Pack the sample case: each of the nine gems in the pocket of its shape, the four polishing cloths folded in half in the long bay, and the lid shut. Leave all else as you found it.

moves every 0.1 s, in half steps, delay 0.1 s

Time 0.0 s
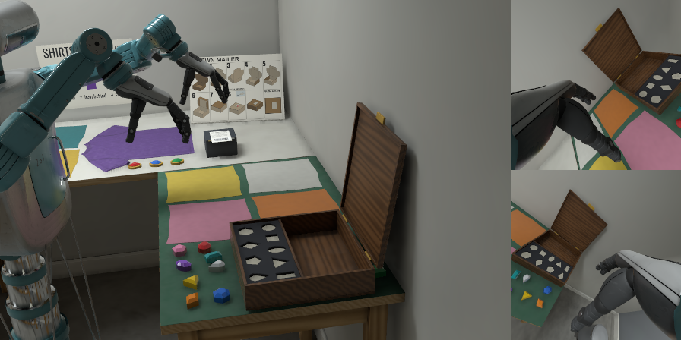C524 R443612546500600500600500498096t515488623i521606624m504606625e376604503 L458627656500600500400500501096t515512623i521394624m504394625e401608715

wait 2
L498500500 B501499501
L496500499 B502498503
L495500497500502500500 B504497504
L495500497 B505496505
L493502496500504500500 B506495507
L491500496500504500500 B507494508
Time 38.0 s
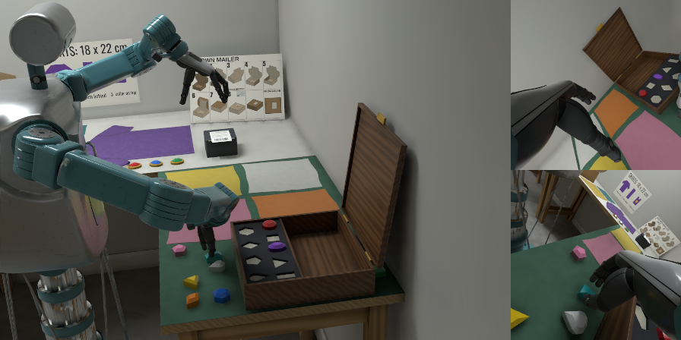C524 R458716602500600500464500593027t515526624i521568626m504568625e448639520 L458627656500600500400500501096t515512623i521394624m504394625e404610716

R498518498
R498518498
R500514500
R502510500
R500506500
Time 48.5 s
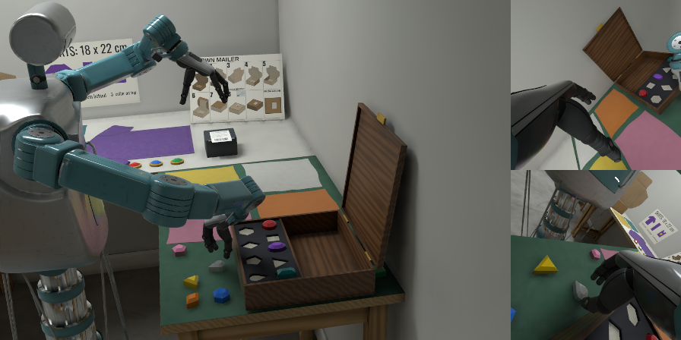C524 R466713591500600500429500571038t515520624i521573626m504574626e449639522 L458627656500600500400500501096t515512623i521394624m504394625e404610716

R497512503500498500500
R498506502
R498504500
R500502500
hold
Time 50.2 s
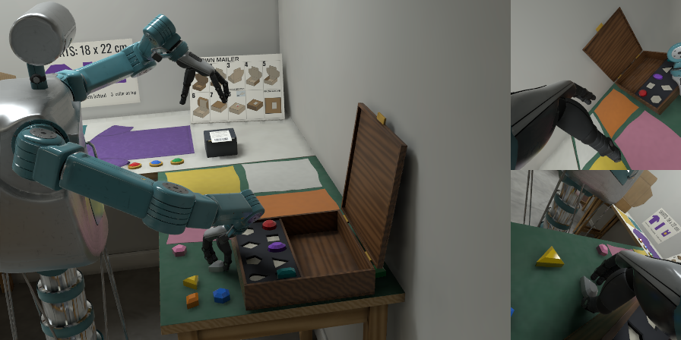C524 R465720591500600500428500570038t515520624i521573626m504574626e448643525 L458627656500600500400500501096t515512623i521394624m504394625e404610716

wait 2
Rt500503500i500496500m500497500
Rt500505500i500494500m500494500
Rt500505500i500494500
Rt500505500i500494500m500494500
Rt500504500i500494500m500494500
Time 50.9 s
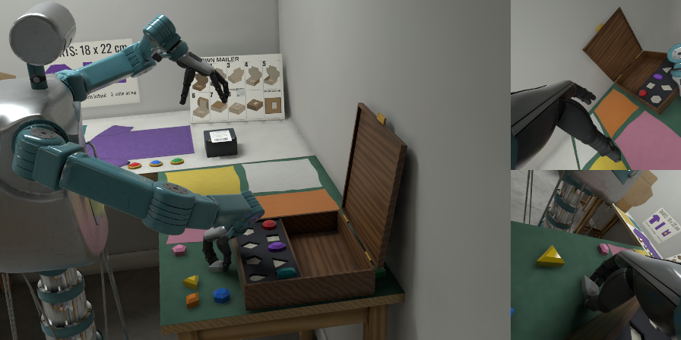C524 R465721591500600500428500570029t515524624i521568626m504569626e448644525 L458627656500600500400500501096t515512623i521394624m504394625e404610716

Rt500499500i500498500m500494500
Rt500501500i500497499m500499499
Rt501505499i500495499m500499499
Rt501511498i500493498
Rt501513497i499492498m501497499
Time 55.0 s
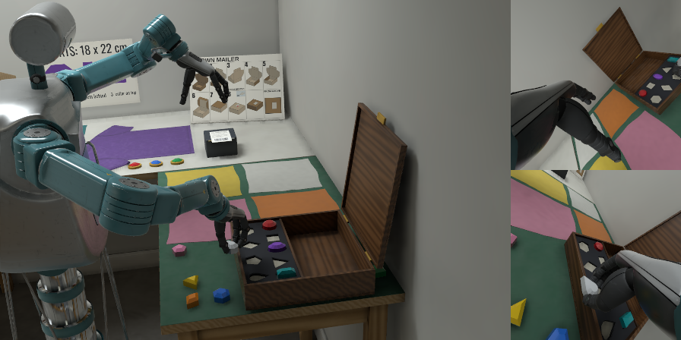C524 R476698576500600500568500573024t515526624i521565626m504565625e435627494 L458627656500600500400500501096t515512623i521394624m504394625e404610716

R509500490500536498500
R509500490500536498500
R509500490500536500500
R509498490500536500500
R509500488500538500500
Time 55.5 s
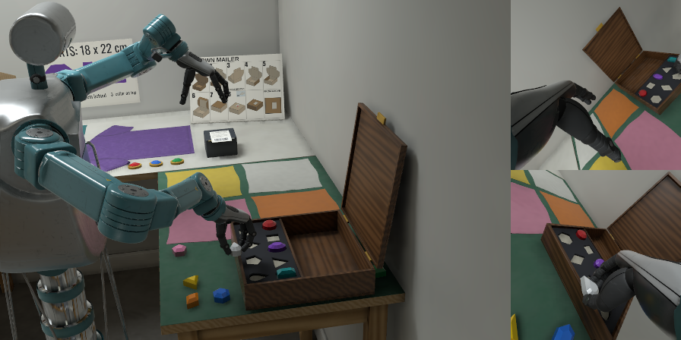C524 R478698573500600500586500550024t515526624i521565626m504565625e435629494 L458627656500600500400500501096t515512623i521394624m504394625e404610716

R509500488500538500500e509502512
R509502490500536500500
R509500490500536500500
R509500488500536500500
R509500490500536500500
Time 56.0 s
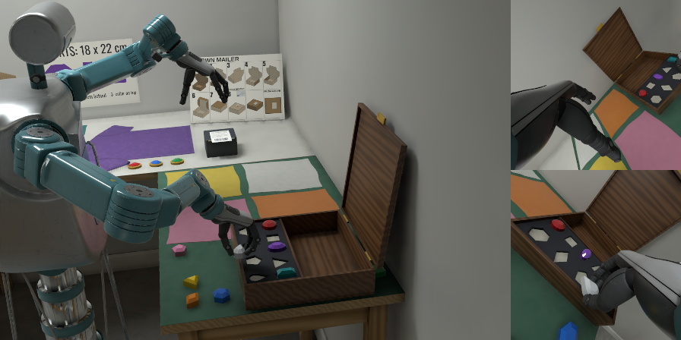C524 R481698570500600500599500515024t515526624i521565626m504565625e437631497 L458627656500600500400500501096t515512623i521394624m504394625e404610716

R509500490498536500500t502511497m499497499
R509500490498536500500
R509500490500536500500
R509500488500536500500
R507500487500536500500e514502520
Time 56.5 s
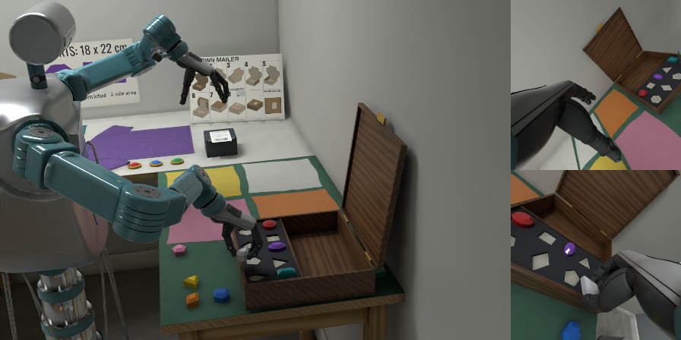C524 R483698567501600500599499486024t515526624i521565626m503564625e439633501 L458627656500600500400500501096t515512623i521394624m504394625e404610716

R507500487500536500500e515500524
R509500490500536500500
R509500490500536502500
R509500490500536502500
R510500490500536500500
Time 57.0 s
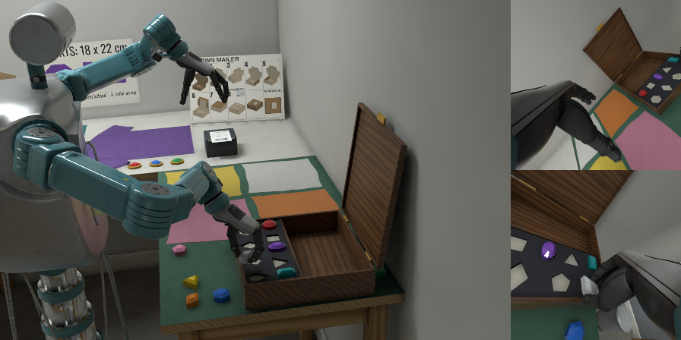C524 R485698564500600500589500454024t515526624i521565626m503564625e443635506 L458627656500600500400500501096t515512623i521394624m504394625e404610716

R509500488498536500500
R509500488498536500500
R509502488500534500500
R509506488500532500500
R509512486500530500500
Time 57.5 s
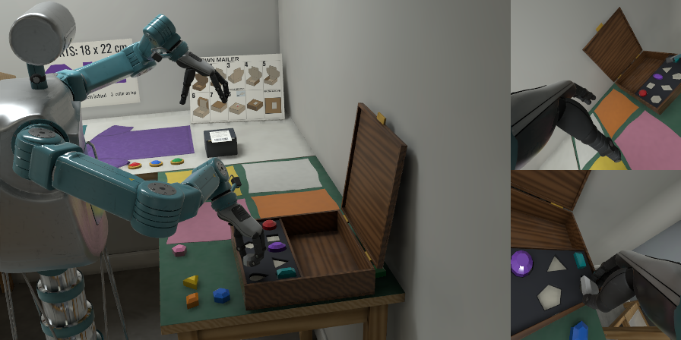C524 R487698561500600500570500428024t515526624i521565626m503564625e445637512 L458627656500600500400500501096t515512623i521394624m504394625e404610716

R511518486500528500500e507506516
R511520486500524500500t500511498i500491497
R509518488498518500500
R506514493498512500500
R503508497500508498500
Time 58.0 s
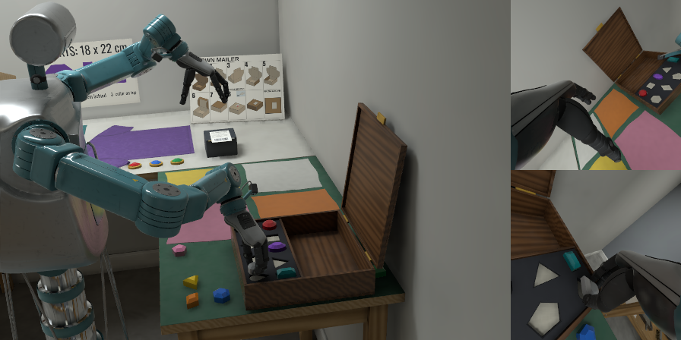C524 R490702557500600500551500414024t515526624i521565626m503564625e446639515 L458627656500600500400500501096t515512623i521394624m504394625e404610716

R502502498
hold
R500500498
hold
hold
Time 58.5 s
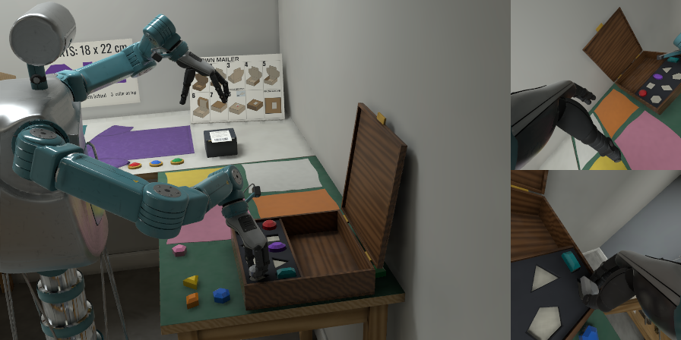C524 R491704557500600500548500412024t514526624i522564625m503564625e446640516 L458627656500600500400500501096t515512623i521394624m504394625e404610716

hold
R502502500
R502506500
R500508500
R500506500
R500506500
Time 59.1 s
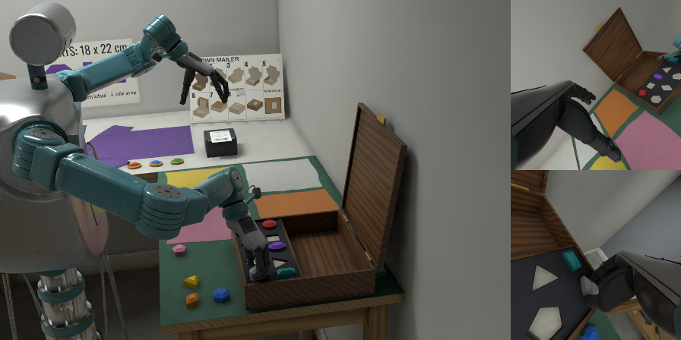C524 R491705557501600500548500412024t514526624i522564625m503564625e446640516 L458627656500600500400500501096t515512623i521394624m504394625e404610716

R500506500
hold
R500502500
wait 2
Rt502509498i500494499m500498500
Rt501503500i500498500m500499500
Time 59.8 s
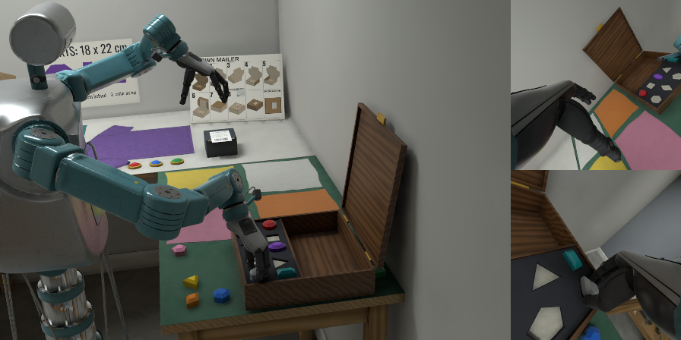C524 R491706557501600500548500412024t514526624i522564625m503564625e446641516 L458627656500600500400500501096t515512623i521394624m504394625e404610716

Rt500499500i500501500m500501500
Rt500499500m500501500
Rt500498500i500502500m500502500
Ri500502500m500503500
hold
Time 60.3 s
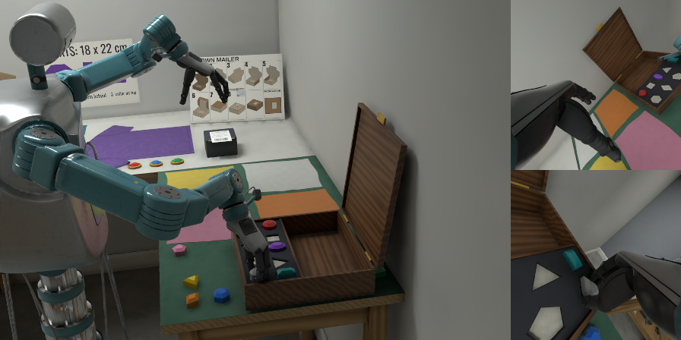C524 R491706557500600500548500412027t515523625i522566626m503565626e446641516 L458627656500600500400500501096t515512623i521394624m504394625e404610716

hold
hold
hold
Rt500497500i500502500m500502500
hold
hold
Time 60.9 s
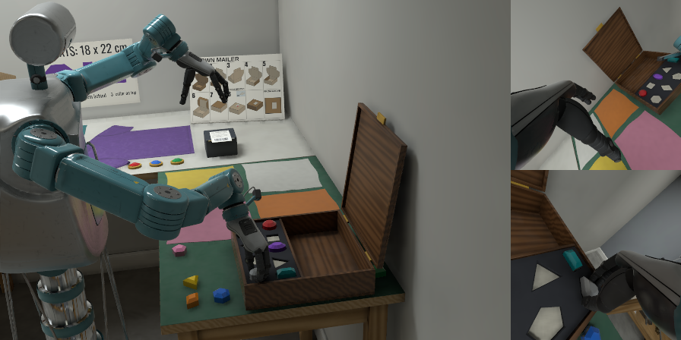C524 R491706557500600500548500412032t514521625i522569626m503569625e446641516 L458627656500600500400500501096t515512623i521394624m504394625e404610716

Ri500502500m500502500
Rt500502500
Rm501501500
Rt501502500i499501500
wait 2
R500496500
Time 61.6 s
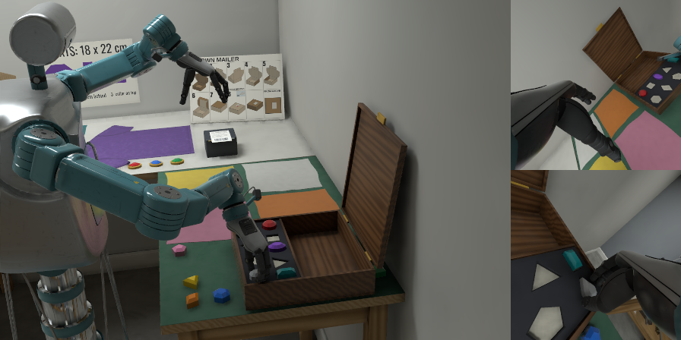C524 R491706557501600500548500412034t515522625i521571626m504571626e446641516 L458627656500600500400500501096t515512623i521394624m504394625e404610716

R500492500
R500488500
R498484500
R496478501
R492476500500498500500t500498500i500502500m500502500
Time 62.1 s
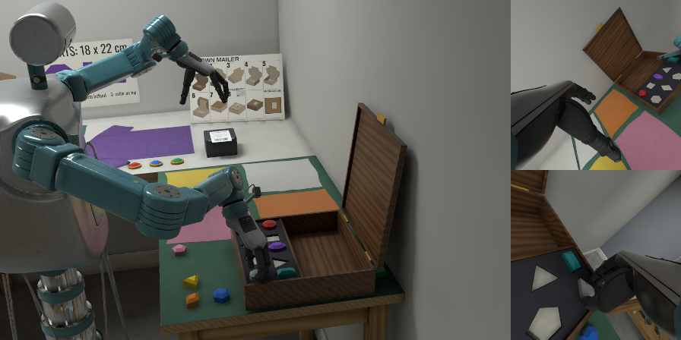C524 R491703557500600500548500412034t515522625i521571626m504571626e446640516 L458627656500600500400500501096t515512623i521394624m504394625e404610716

R479478501500494502500t500493500i500507500m500507500
R465484502500490502500
R450492503500484500500
R440500503500482500500e487496475
R437510504500482500500
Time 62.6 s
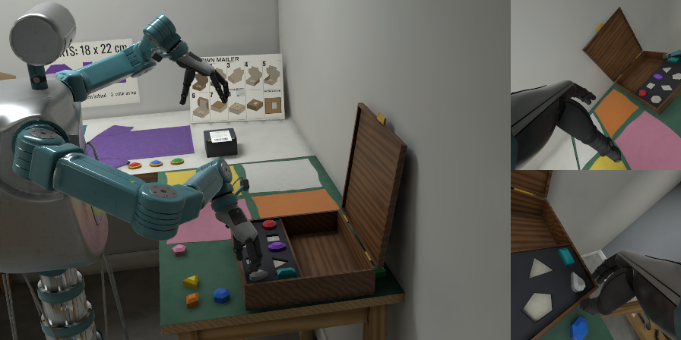C524 R484699557500600500554500416047t515516625i521578626m504578626e445639512 L458627656500600500400500501096t515512623i521394624m504394625e404610716

R443518505500484500500
R456528502500488502500
R471534502500492502500
R484540500500494500500
R489544502
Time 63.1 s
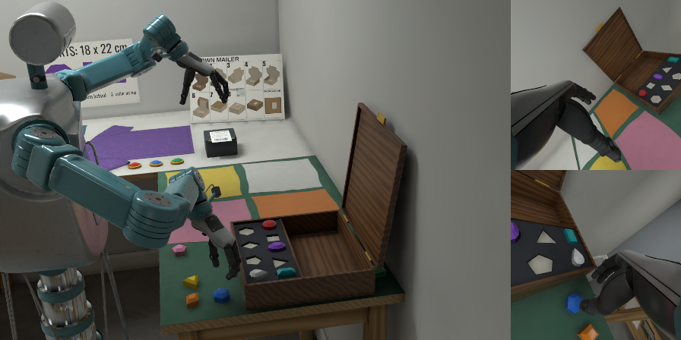C524 R471704558500600500564500424048t515515625i521578626m504578626e442641508 L458627656500600500400500501096t515512623i521394624m504394625e404610716

R494542501500498500500
R498536502
R498524500
R498512500
R498506500
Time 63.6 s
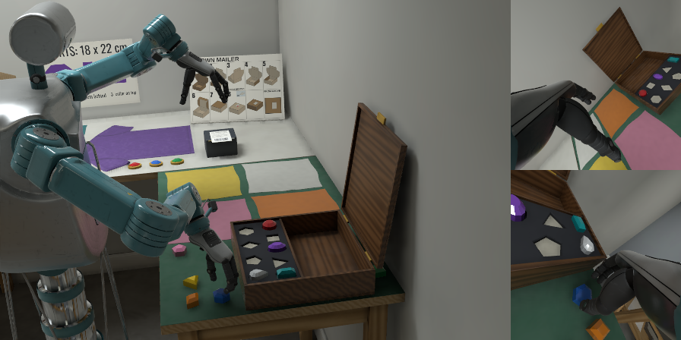C524 R469714558500600500566500425048t515515625i521578626m504578626e440646509 L458627656500600500400500501096t515512623i521394624m504394625e404610716

R500504500
hold
hold
hold
R500502500
R500506500
